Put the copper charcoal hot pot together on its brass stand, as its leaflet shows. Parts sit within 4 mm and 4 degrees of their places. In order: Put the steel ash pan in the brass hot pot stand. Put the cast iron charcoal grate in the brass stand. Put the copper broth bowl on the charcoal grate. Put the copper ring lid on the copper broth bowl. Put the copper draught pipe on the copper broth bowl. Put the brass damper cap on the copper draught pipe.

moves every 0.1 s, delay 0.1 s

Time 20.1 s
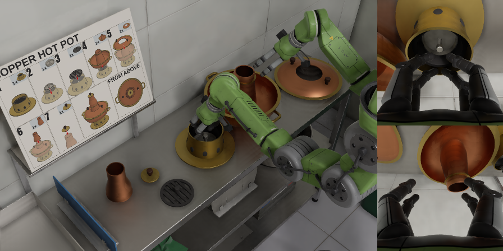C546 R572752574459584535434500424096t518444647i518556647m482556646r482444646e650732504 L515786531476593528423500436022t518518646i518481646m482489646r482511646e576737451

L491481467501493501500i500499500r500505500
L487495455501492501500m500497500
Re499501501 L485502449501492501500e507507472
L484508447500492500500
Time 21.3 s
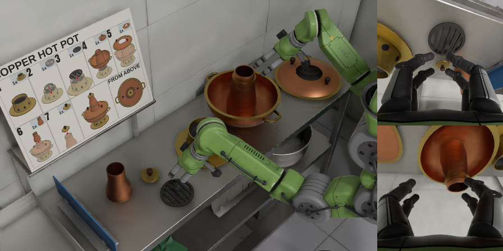C546 R572752573459584535434500424096t518444647i518556647m482556646r482444646e650733505 L498788479465591523446501416023t518519646i518480646m482480646r482519646e585745425

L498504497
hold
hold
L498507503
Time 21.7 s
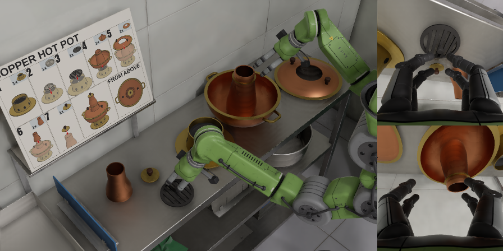C546 R572752574459584535434500424096t518444647i518556646m482556646r482444646e650733505 L496792476464591522449500414023t518519646i518480646m482480646r482519646e585746424

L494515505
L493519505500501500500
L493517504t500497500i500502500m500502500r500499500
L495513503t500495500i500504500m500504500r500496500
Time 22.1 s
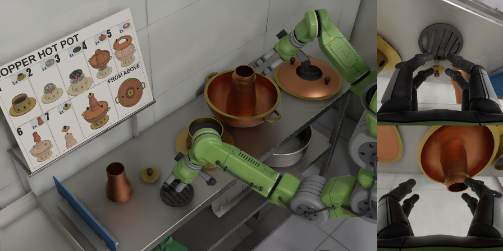C546 R572752573459584535434500424096t518444647i518556647m482556646r482444646e650733505 L494797478464591522448500414023t518519646i518480646m482480646r482519646e583747426

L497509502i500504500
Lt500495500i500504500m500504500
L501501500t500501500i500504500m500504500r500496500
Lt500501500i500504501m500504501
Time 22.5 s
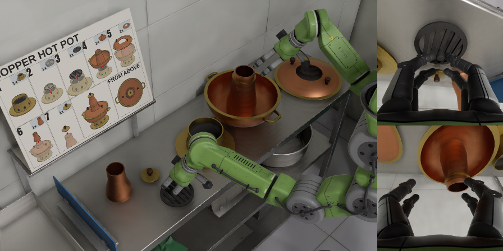C546 R572752573459584535434500424096t518444647i518556647m482556646r482444646e650733505 L492801479464591522448500415015t518515647i518484646m482484646r482516646e581747427

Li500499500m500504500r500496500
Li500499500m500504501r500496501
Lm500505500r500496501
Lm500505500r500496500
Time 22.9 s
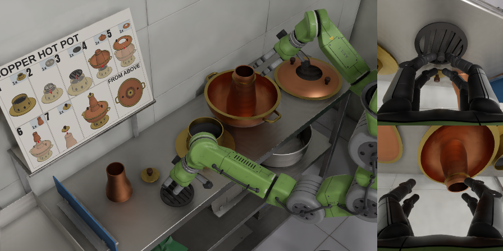C546 R572752573459584535434500424096t518444647i518556646m482556646r482444646e650733505 L492801479464591522448500415015t518516647i518485647m482489647r482512646e581747427

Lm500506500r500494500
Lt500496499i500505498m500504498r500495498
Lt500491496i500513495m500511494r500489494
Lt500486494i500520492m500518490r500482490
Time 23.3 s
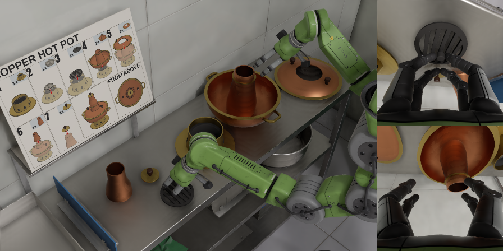C546 R572752573459584535434500424096t518444647i518556647m482556646r482444646e650733505 L492801479464591522448500415013t518515647i518486646m482494647r482507647e581747427

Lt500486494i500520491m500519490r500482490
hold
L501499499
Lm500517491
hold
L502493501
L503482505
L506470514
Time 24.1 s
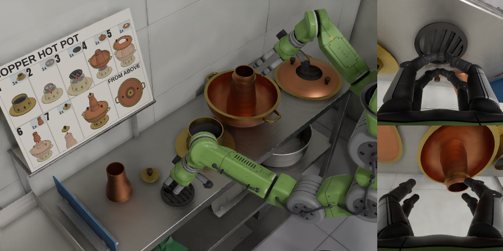C546 R572752573459584535434500424096t518444647i518556647m482556646r482444646e650733505 L492800480464591522448500414010t518514646i518488646m482495646r482506645e581747427

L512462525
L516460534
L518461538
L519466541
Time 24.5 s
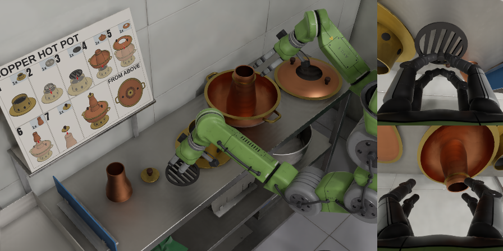C546 R572752573459584535434500424096t518444647i518556647m482556646r482444646e650733505 L497785491464590522448500414010t518514646i518488646m482495646r482506645e581744430

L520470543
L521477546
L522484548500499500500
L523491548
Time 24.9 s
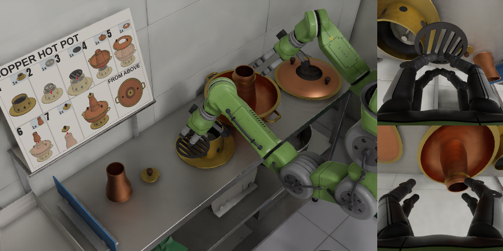C546 R572752573459584535434500425096t518444647i518556647m482556646r482444646e650733505 L505775510464591522448500414010t518514646i518488646m482495646r482506645e579739440

L523497548
L520503540
L514509527
L508510514
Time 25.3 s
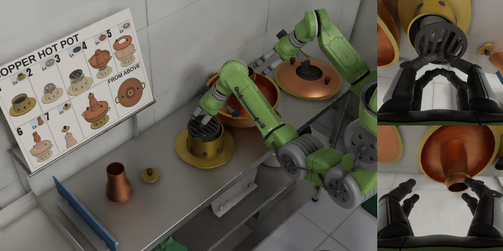C546 R572752574459584535434500425096t518444647i518556647m482556646r482444646e650733505 L514775529463591521449499414010t518514646i518488646m482495646r482506645e578735451

L503505504
hold
hold
hold
